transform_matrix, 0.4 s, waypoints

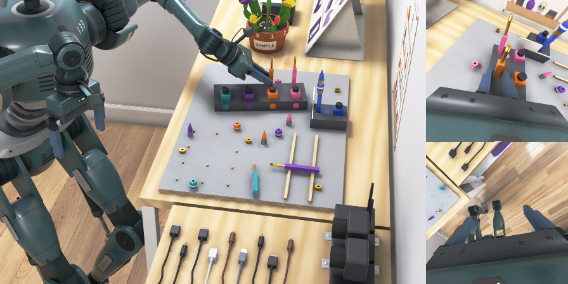R 368 -195 1089, 0 0 -100, 0 -100 0, 110. L 361 541 874, 62 50 -61, 62 -78 0, 23. Base. Camera 1330 -985 1967, -49 64 -59, 80 60 -1
right matrix: 1.000 0.000 0.000 0.368 0.000 -1.000 -0.001 -0.195 0.000 0.001 -1.000 1.089; gripper: 0.110
left matrix: 0.474 0.623 0.623 0.361 0.376 -0.782 0.496 0.541 0.796 -0.001 -0.605 0.874; gripper: 0.023
base: 0.000 0.000 0.000

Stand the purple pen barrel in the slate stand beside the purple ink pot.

left matrix: 0.475 0.623 0.622 0.373 0.377 -0.783 0.496 0.531 0.796 -0.001 -0.606 0.990; gripper: 0.026
